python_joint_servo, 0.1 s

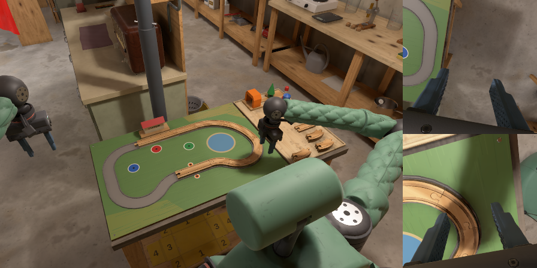R joints 85 72 -73 135 97 -99 -26, 533 -325 109, 0 1 -100, -100 1 0, 54. L joints 150 67 -125 106 116 -105 36, 624 479 364, 0 0 -100, -1 100 0, 54. Torso joints 448. Base. Camera -121 265 965, 67 -29 -68, -41 -91 -2
right.servo_j([1.482, 1.262, -1.270, 2.354, 1.698, -1.731, -0.460])
right.gripper.move(0.054)
left.servo_j([2.612, 1.177, -2.173, 1.856, 2.018, -1.830, 0.631])
left.gripper.move(0.054)
torso.move(0.448)
base.move(0.000, 0.000, 0.000)

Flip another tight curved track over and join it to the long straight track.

right.servo_j([1.455, 1.403, -1.248, 2.360, 1.702, -1.723, -0.593])
left.servo_j([2.611, 1.176, -2.174, 1.855, 2.018, -1.830, 0.631])
